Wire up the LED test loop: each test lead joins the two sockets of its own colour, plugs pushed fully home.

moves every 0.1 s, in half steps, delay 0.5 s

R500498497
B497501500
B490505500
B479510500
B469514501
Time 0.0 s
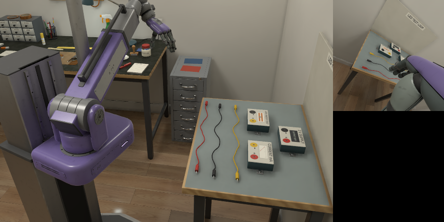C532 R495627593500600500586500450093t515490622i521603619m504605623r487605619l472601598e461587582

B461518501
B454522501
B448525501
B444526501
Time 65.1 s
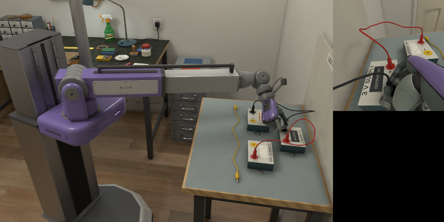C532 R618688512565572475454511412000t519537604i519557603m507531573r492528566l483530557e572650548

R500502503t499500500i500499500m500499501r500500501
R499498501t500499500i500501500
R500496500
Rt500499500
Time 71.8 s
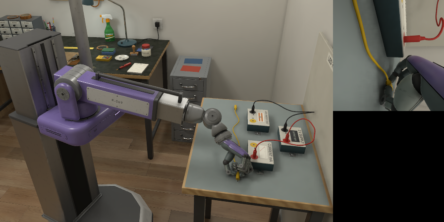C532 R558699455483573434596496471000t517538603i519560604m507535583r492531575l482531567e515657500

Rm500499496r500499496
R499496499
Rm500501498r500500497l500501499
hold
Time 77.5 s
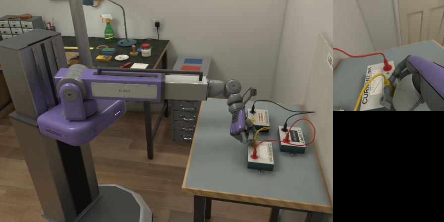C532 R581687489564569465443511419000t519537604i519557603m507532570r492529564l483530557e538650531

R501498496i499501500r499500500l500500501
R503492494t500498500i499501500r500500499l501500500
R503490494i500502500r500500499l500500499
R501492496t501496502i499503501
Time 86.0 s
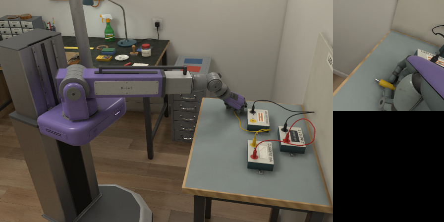C532 R578700571505592539597504478000t518534604i519561604m507536587r491532578l482532570e523652551

Rt500508496i501493496m500498496r500499496
Rt500509496i501491496m500498496r500499496l502499496
R499498499i502491496m500498496r500499496l501499496
R499490499m500499496r500499496l501499496
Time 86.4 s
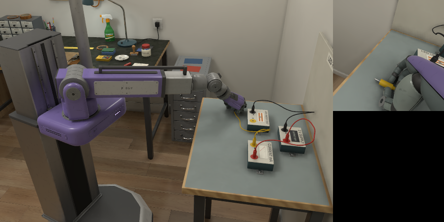C532 R578701571505592539597504478000t518535604i519559603m507536587r491531578l482532570e523652551

R499478496m500499496r500499496l501500496
R497468494t500505497i500494497m500499496r500499496
R496460493t500503498i499496498m500499496r500499496l500500498
R497454491m500499496r500499496l500500498
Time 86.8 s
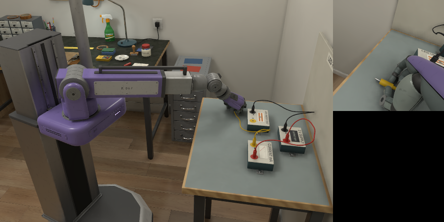C532 R578701571505592539597504478000t518537603i519558603m507534582r491530574l483531565e523652551

R497462494m500500497r500500496l500501499
R499478496
hold
Rm500501498r500500497
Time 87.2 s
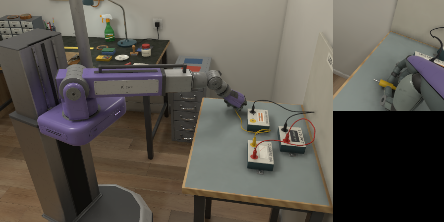C532 R578696571505592539597504478000t517537604i520558604m507532576r492529569l484530560e523649550

hold
R499496499497500497500
R503480483479498478500
R508460468458496460500
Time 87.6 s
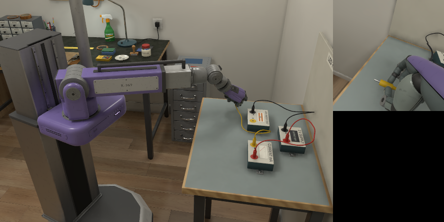C532 R578690570505592539597504478000t517536604i519558604m507532573r492529566l483531558e522644549

R508450459449492450500t501504497r500501498
R508448459447488448500t501505497i501494497l501500500
R509448461447486451500t501506496i501493496m500500499r500500498
R509450461447484454500t501507496
R509452458448482458500t501508495i502492495
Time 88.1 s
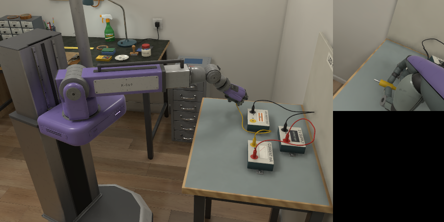C532 R579688567514594530597492479000t517536604i519558604m507533571r492529565l483531557e521643550

R509454458451480461500t501509495i502491495
R509462458451478467500
R509472458451478472500
R511480456451478475500t501509494
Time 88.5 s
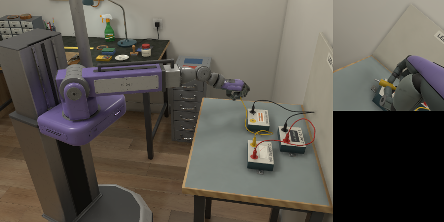C532 R582677558545589497589455497000t518536604i519558604m507533571r492529565l483531557e511644552

R511482456452478476500
R511484456452478479500
R509486458452478482500
R509488458455476485500
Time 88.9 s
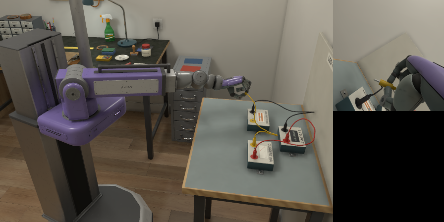C532 R585669549568570477573438529000t518537604i520557604m507533570r492529564l483531557e506647546

R509494461455476488500
R508510465452474493500
R506526472452472499500
R505546479456470506500
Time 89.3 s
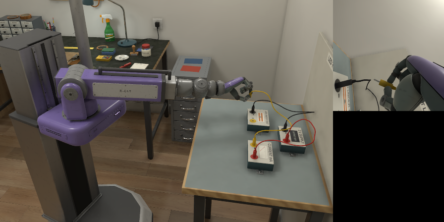C532 R588665540582549468557444560000t518537604i520557604m507533570r492529564l483531557e507650537

R503560486462472512500
R502564490471478514500
R500554492480484511500
R499530496490490507500
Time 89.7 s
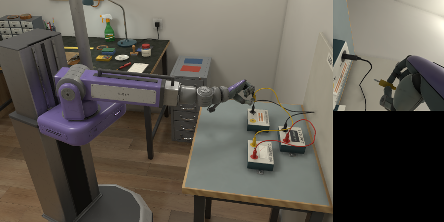C532 R591665533590532471540466585000t518537604i520557604m507533570r492529564l483531557e510652525

R499510499
Rt501507495i500493496
Rt501504497i500496498
Rt501503497i501497498
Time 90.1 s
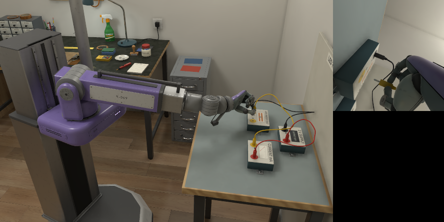C532 R592677530592532479525491596000t518537604i520557604m507533570r492529564l483531557e514656517

hold
Rm500500501
R497500500496502501500t500503498l500500501
R496502499494502503500
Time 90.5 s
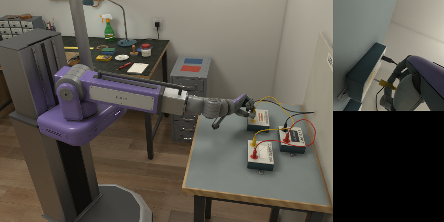C532 R592680530592533481522495597000t518537604i519558604m507533570r492529564l483531557e516658516

R497504500496500501500
R497506500
R497508500
R499506499
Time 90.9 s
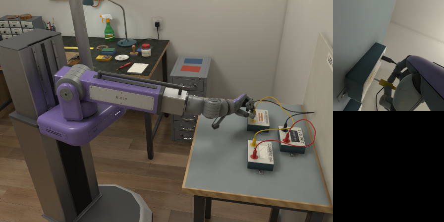C532 R592680530592534481522495597000t519537604i519559604m507533571r492529564l483531557e516657516

R499502499
hold
hold
R499502499t501506496i501493496m500500502r499501500l501500502
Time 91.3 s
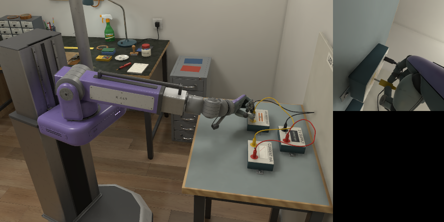C532 R591682530592534480522498597000t518537604i519559604m507533571r492529564l483531557e516658516

Rt501510494i502489494m500500501
R499502499t501511493i502489493r500500499l501500501
R499502499t502514491i501487491m500500499r500500498
R500504497t502516489i497485490m500500498l501500500
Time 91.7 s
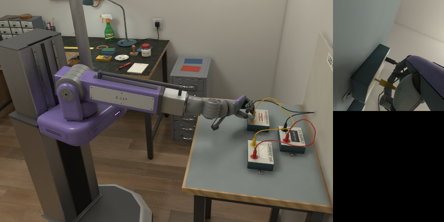C532 R591682530592534480522498597000t518537604i519559604m507533571r492529564l483531557e516658516

R500504497t504519487i499483488
R499504499t504517488i502487491r500500498l500500499
R499506499t505519486i503485489
R500508500t505521483i504483487
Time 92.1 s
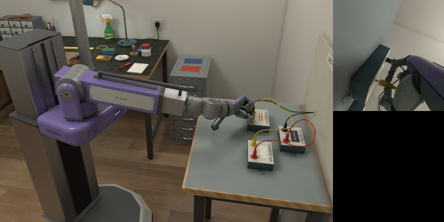C532 R591683531592534480522498597000t518537604i525557603m507533572r492529565l483531558e516659517

R500508500t505523481i504481485
R500508500t505524480i505480484l501500501
R500510500
R500512500
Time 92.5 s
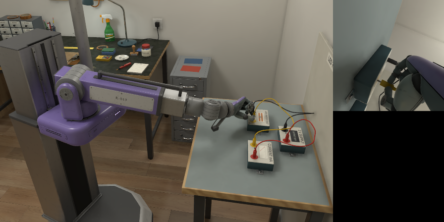C532 R591684530592534480522498597000t517537604i520556602m507533570r492529564l483531557e516660516

R501514501
R503512500
R503514500
hold
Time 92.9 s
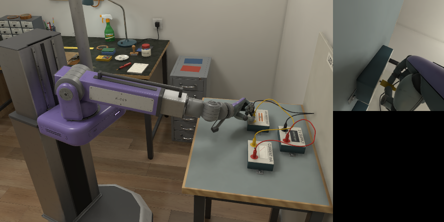C532 R591685530592534480522498597000t517538604i519556603m507533570r492529564l483531556e516661516

Rt506523481i506479481
hold
hold
R504506499t503513492i502488492
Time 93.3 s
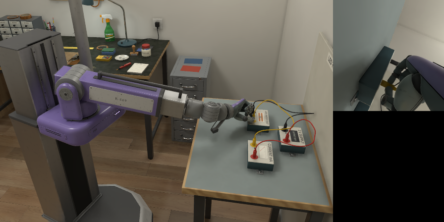C532 R591686530592534480523498597000t516538604i519557603m507533570r492529564l483531556e516662516

R504502499t501500500i500500501r500500501l500500501
R504500499t500499500i499501500r499500500l499500500
R504498499i499501500r500500499l500500499
Rt500499500i499501500r500500499l501500500
R500496500t500498500l501500500
R489486503t500495500i499505501m500500501r500500501l500500501
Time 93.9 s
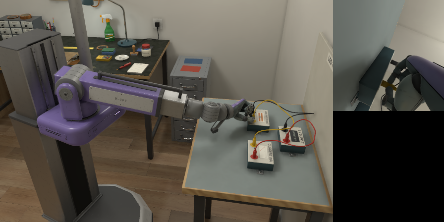C532 R591686530592534480523498597000t515538604i520557603m507533570r492529564l483531557e516662516

R479474504t501490500i498509502m500502505r499501505l500500506
R470456504t502489500i499511501m500502510r499501506l500499507
R469442505t501490501i499510501m500500509l500501507
R469428505t500492502i499509500m499502509r500500506l500501504
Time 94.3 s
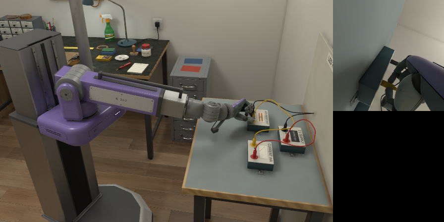C532 R591686530592534480522498597000t515536604i519559603m507533570r492529564l483531556e516661516

R472418505t499491503i498510502m499502507r500500505
R472412505t499490507i498510507r500500504l500501502
R470412507t499491507i498508508m500501503r500502504l500501506
R469412508
